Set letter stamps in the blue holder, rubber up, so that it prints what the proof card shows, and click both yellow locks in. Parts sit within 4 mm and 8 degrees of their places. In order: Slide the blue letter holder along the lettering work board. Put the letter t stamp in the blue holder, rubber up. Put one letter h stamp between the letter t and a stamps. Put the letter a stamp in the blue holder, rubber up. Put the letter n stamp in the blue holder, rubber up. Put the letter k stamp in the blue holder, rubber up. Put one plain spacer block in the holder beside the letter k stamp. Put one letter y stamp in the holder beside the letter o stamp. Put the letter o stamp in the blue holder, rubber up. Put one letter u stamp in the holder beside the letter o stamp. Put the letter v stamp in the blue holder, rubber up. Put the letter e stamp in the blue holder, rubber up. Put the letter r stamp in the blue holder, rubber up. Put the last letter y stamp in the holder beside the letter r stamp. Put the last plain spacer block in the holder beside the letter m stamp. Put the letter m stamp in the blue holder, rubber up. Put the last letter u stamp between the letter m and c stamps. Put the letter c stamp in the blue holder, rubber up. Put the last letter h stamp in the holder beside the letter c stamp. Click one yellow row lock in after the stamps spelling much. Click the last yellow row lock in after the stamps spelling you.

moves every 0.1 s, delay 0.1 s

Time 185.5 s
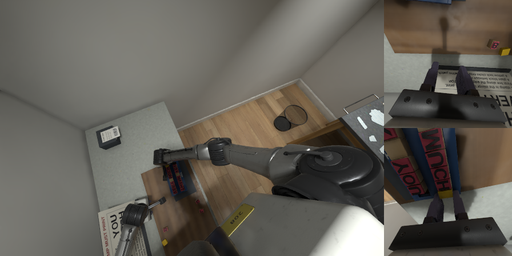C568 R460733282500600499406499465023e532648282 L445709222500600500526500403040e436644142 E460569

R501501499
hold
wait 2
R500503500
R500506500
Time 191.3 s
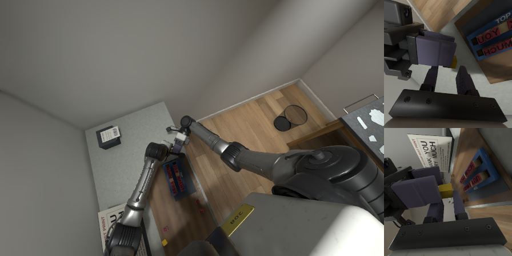C568 R478701291460530413513596527023e548654278 L468701296513596527461529413040e443649204 E460569

L500500500
hold
L500500500500500500460
hold
hold
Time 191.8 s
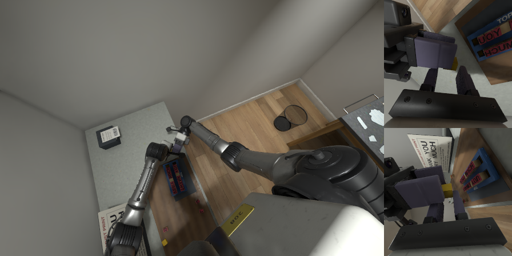C568 R478701291460530413513596527023e548654278 L468701296513596527461529413040e443649204 E460569

hold
hold
hold
hold
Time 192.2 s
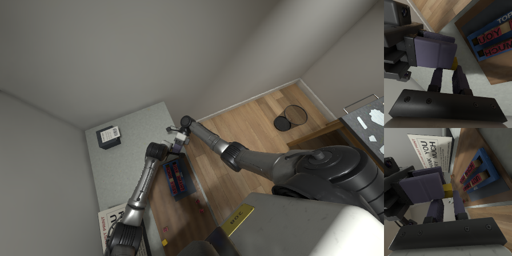C568 R478701291460530413513596527023e548654278 L468701296513596527460529413023e443649204 E460569

hold
hold
hold
hold
hold
R500500500500500500517
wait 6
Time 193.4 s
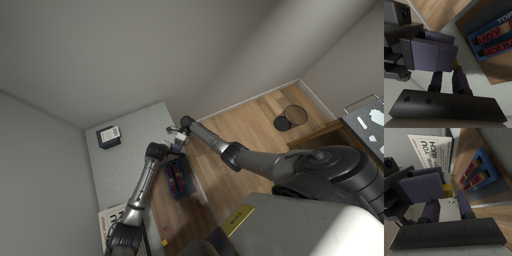C568 R478701291460530413513596527040e548654278 L468701296513596527461529413023e443649204 E460569

hold
R503498507
R509494519
R517494529510498500500 L497506497499507502500
R525499532527495498500 L492517489497520504500
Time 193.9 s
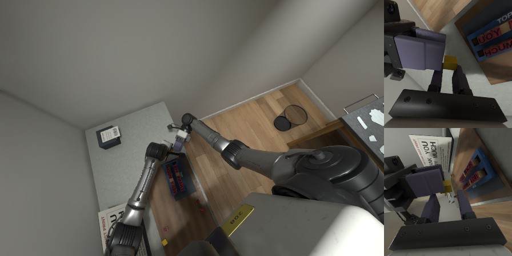C568 R481700298460534415512594532040e551653281 L468702295513596526457529414023e443649204 E460569

R530506528541492496500 L486531479495534506500
R530510523549488494500e548501504 L483543473494545507500
R530512521552484491500 L483545474494544506500
R530510521551481488500 L486540481496533503500
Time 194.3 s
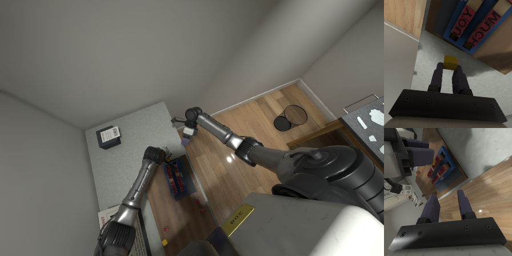C568 R495704310481589458506543590040e569654283 L461720285514599509412516455023e436646206 E460569

R527507519545482487500 L493527489498519501500
R522505516535486488500 L498512496
R514503511522491491500
R506501505510496496500 L499500501500500500500
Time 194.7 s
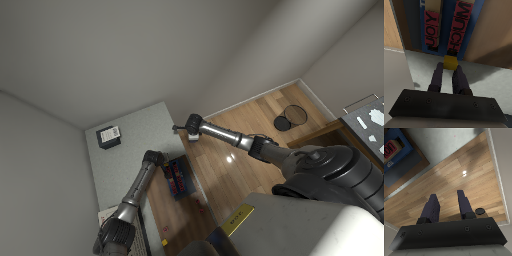C568 R503705316499600498493502600040e579652286 L460725283514599506408516465023e437645207 E460569

hold
R500500500 L500500500
hold
hold
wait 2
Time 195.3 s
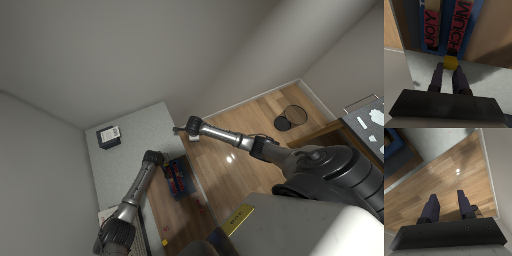C568 R503705316500600500492500600040e579652286 L459725283514599506408516465023e437645207 E460569

R499500500
hold
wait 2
L501505499499500500500
L502511497
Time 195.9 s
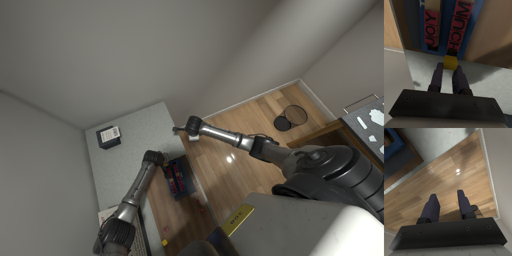C568 R503705316500600500492500600040e579652286 L459726283514599506408515465023e438646208 E460569

L503513496
L502511496500501500500
L501508498
L500505499
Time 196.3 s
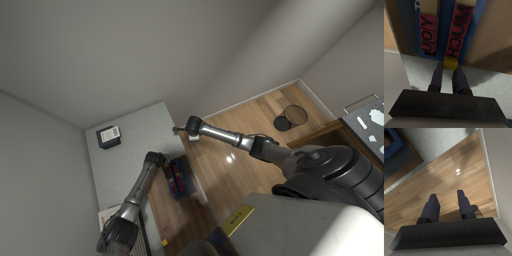C568 R503705316500600500492500600040e579652286 L460730281514599505408515465023e440646208 E460569

L499503499
L498502499
L499503500498500503500
L501505501497500507500
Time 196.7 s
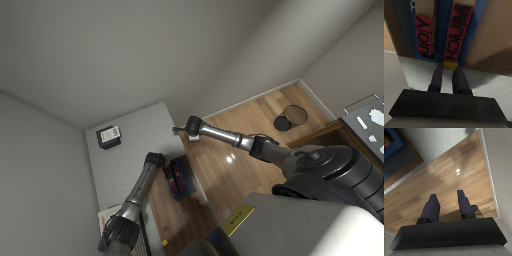C568 R503705316500600500492500600040e579652286 L460732281513599504407514465023e441646209 E460569

L501505502497500510500
L501504501497500510500
L500502500497500507500
hold
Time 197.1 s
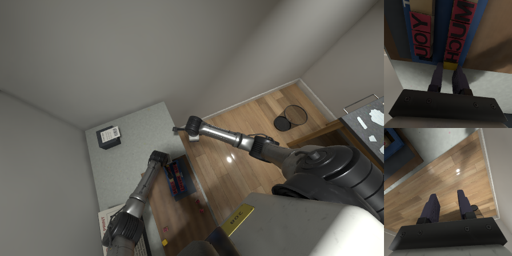C568 R503705316500600500492500600040e579652286 L460733281501600500406501465023e444646213 E460569

hold
hold
L500503500
L500506500
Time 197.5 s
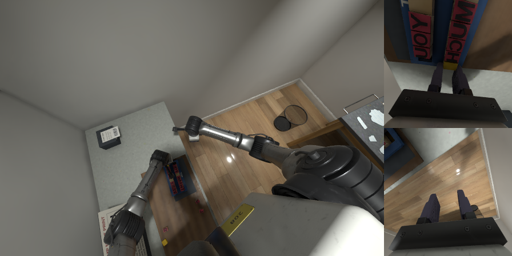C568 R503705316500600500492500600040e579652286 L460734282500600499406500465023e444646213 E460569

L500509500
L500511500
L500513500
L500514500
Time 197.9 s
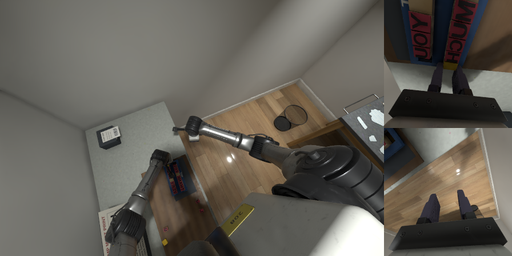C568 R503706316500600500492500600040e579652286 L460734282501600498406500465023e445646214 E460569

L500515500
L500514500
L500510499
L500506499e498501498
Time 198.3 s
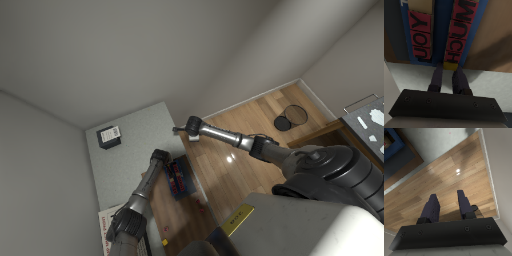C568 R503706316500600500492500600040e579652286 L460734282501600498406500465023e446646214 E460569

L500504499e497500499
L500501500
hold
hold
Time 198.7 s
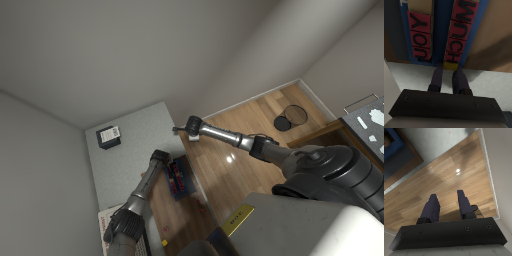C568 R498705317500600500491500600040e574652287 L455734282500600499407500464023e440645215 E460569

L500500500501500500509
L500499500
L500497500
L500496500
L500496500
hold
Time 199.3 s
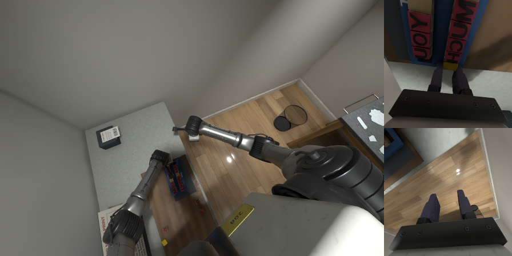C568 R503705316500600500492500600040e579652286 L460733282500600500406500465023e443646213 E460569

hold
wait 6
L501498501
hold
hold
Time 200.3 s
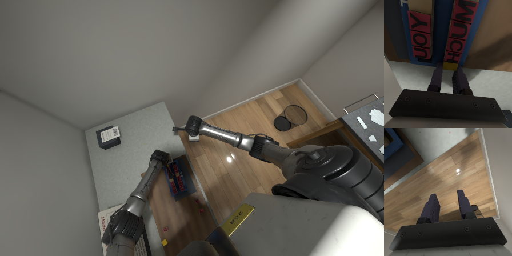C568 R503705316500600500492500600040e579652286 L460733282500600500406500465024e443646213 E460569

hold
L500502500
L500504500
hold
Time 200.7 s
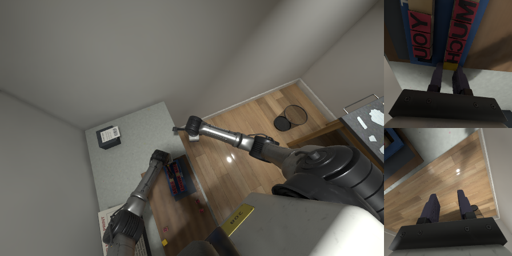C568 R503705316500600500492500600040e579652286 L460734282500600500406500465024e444646214 E460569

hold
L500500499
hold
L500500499500499500517
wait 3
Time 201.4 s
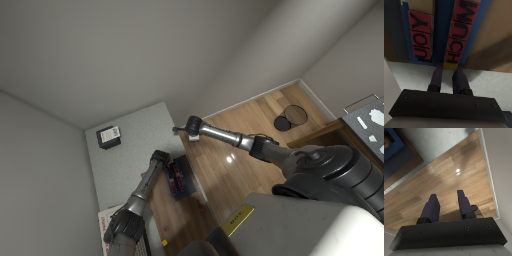C568 R503705316500600500492500600040e579652286 L460734282500600500407500464024e444646213 E460569

hold
hold
hold
hold
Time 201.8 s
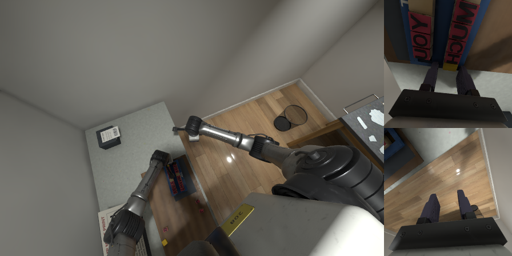C568 R503705316500600500492500600040e579652286 L460734282500600500407500464041e444646213 E460569

L499497500
L499485500
L500472498500499500500
L500467484500492500500
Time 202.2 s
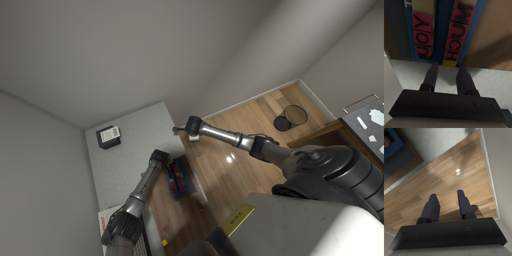C568 R503705316500600500492500600040e579652286 L460726281500600500407500463041e440646211 E460569

L500471466499484500500
L500483448499476500500
L500494439500471500500e488509438
L500500433500468500500e493507434
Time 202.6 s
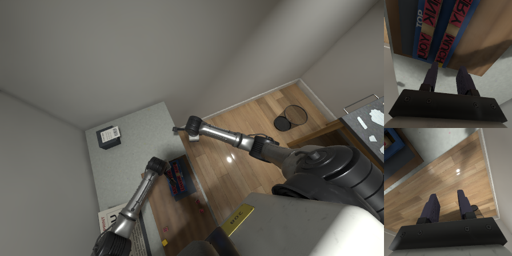C568 R503705316500600500492500600040e579652286 L460720263500600500422500437041e433648190 E460569

L500501433500467500500e498504433
L501501434500467500500e503500433
L501501434500468500500e505496434
L500501433500468500500e506491435
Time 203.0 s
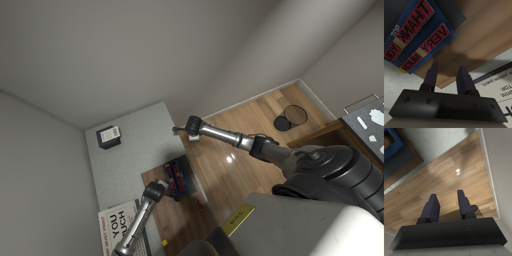C568 R503705316500600500492500600040e579652286 L460720235500600500460500408041e433649162 E460569

L499501433500468500500e507487437
L500501434500468500500e508482439
L500501435500468500500
L500500435500468500500
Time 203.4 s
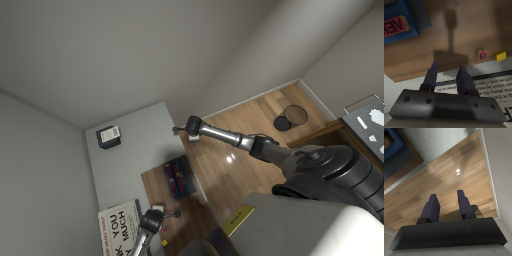C568 R503705316500600500492500600040e579652286 L460720207500600500506500400041e437641135 E460569

L500501435500468500500
L500504437499469500500
L500508442499472500500e509473463
L500515457500479501500e509483477
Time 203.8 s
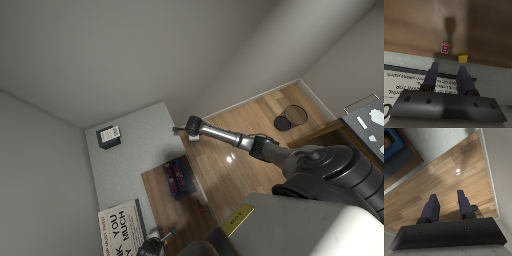C568 R503705316500600500492500600040e579652286 L460721181501600500549500413041e441629116 E460569

L500520473500487501500
L501515488500494500500
L500506496500498500500
hold
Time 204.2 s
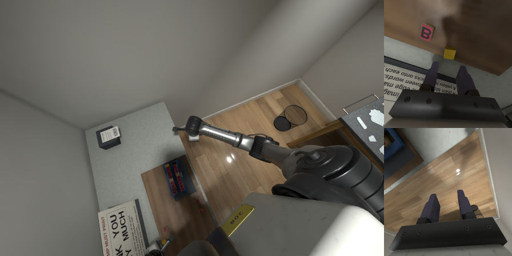C568 R503705316500600500492500600040e579652286 L460727173500600500559500420041e444628113 E460569

hold
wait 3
L500501500
hold
hold
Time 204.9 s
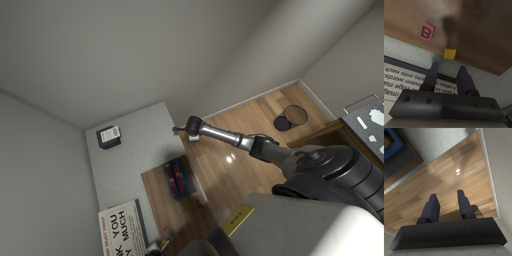C568 R503705316500600500492500600040e579652286 L460727173500600500559500419041e444628113 E460569

hold
L500510500500499500500
L500521500
L501525501
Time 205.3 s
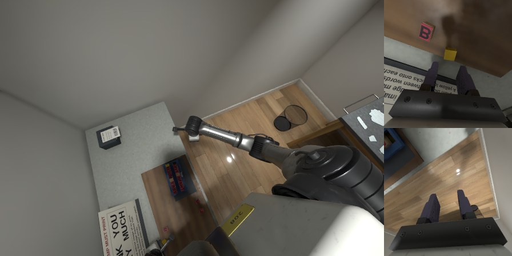C568 R503705316500600500492500600040e579652286 L460732173500600500560500420041e446631114 E460569

L501522500
L500514500
hold
hold
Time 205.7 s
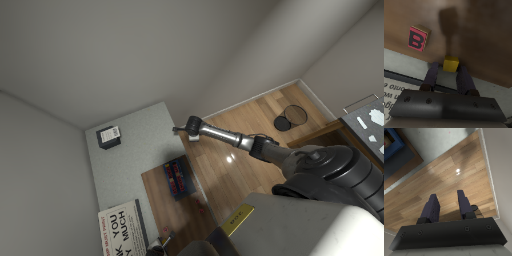C568 R503705316500600500492500600040e579652286 L460738173500600500560500420041e448634117 E460569

hold
hold
L500500500500499500460
hold
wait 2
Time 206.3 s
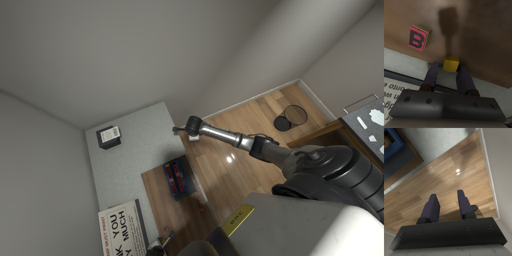C568 R503705316500600500492500600040e579652286 L460738173500600500561500420041e448634117 E460569

hold
hold
hold
hold
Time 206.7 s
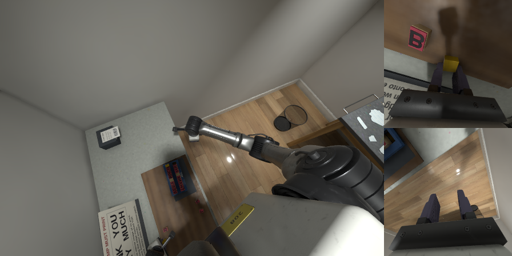C568 R503705316500600500492500600040e579652286 L460738173500600500561500420023e448634117 E460569

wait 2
R494498492500487502500 L500485500
R488496483500472505500e504496509 L500469501500501499500e486484489
R481493474500458508500e505494514 L498459508501502497500e478482491
R477492469501450510500e503493516 L498457522502503493500e474486498
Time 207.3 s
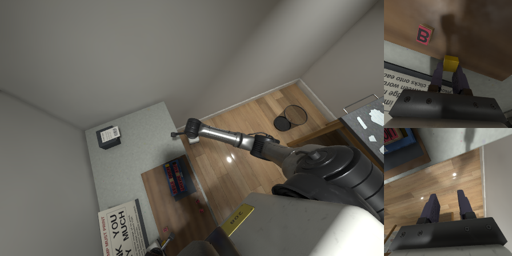C568 R497703308492600498449497586040e580651289 L460725176503600501559499419023e444629113 E460569

R475490467503446511500 L499467541504505487500e473498514
R475490466505444512500 L498480557505508482500
R475490466507445512500 L497487567507509479500
R476491466509445513500 L498489569508509478500
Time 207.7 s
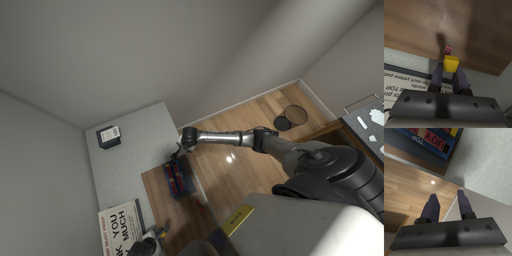C568 R488700295480598495407482532040e579648295 L459717196525597506550493414023e433631124 E460569

R475491465511446513500 L498489567509508479500
R476490466512446514500e486492517 L498488568510508479500
R475490466514447515500e483491518 L497488567510508479500
R475490466517448515500e480491516 L497488567511507479500
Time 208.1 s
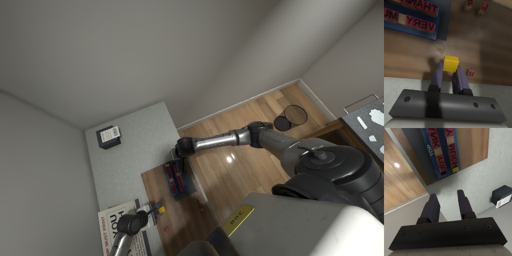C568 R477695279464593491424465445040e574644302 L458712228557581515535492407023e428640143 E460569

R475490465519449515500 L497488566511506480500
R475490465520449516500 L497487564512506481500
R476490467522451516500 L498489554510505484500
R477490467523453516500e469490511 L499492540508503488500
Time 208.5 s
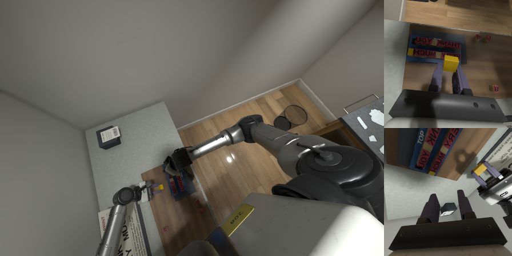C568 R466691264451586488490480402040e563642306 L457707253577560520526499404023e429647166 E460569

R480492471520462514500e471491510 L499496520504501494500
R485494479515472510500e477493506
R493497489508485505500e488496503 L500500500500500500500
R498499497503495502500
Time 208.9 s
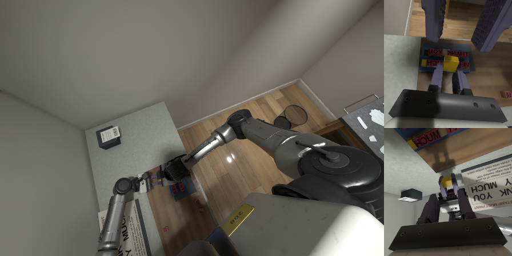C568 R456689257445582485526500404040e548638310 L452706256579557522526500404023e426648172 E460569

R500500500
R500500500
hold
hold
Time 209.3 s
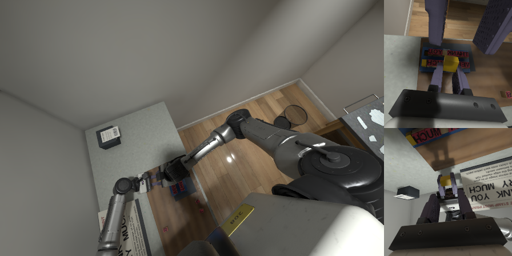C568 R461689257445582485525500403040e553638309 L457706256579557521526500403023e430648171 E460569

hold
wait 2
R494509499500500499500
R487518498
R484521496500500499500
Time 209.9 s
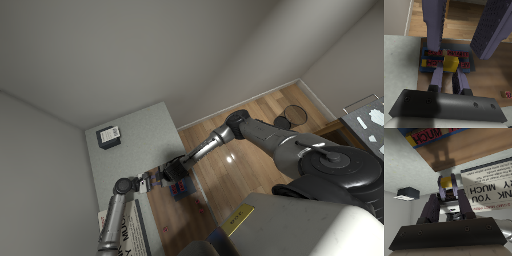C568 R458693256445582485526500403040e551639307 L457706256579558521526500403023e430648171 E460569

R487519497
R492512499
hold
R500500500
